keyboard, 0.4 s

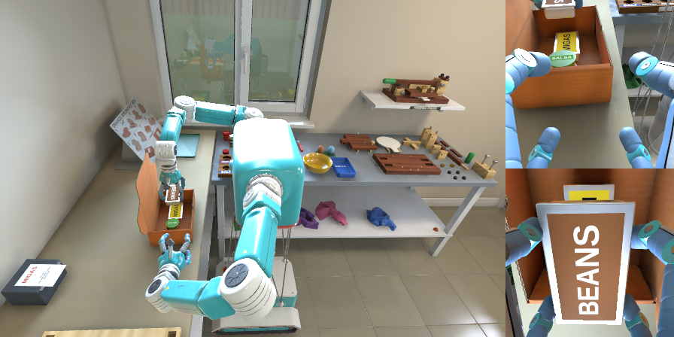R -298 751 855, 0 100 0, -80 0 61, 79, tips 0 -50 124, 42 0 123, 0 43 123, -46 0 123. L -221 754 593, -8 26 96, 72 -65 23, 80, tips 0 47 123, 46 0 123, 0 -46 123, -46 0 123. Base. Camera 877, 3 58 81, 100 -5 0

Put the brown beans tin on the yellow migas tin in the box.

R> a2 f30 w1 q1 x15 thumb 0 -1 -1
